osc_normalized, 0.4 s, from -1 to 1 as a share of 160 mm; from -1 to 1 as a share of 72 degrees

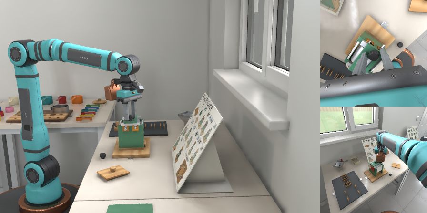R 574 -73 160, 1 0 -100, -41 -91 0, 35. Camera 1094 -1551 586, -25 94 -24, 97 25 -2

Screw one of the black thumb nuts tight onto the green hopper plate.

[0.001, -0.001, 0.000, 0.000, 0.001, 0.002, 0.99]
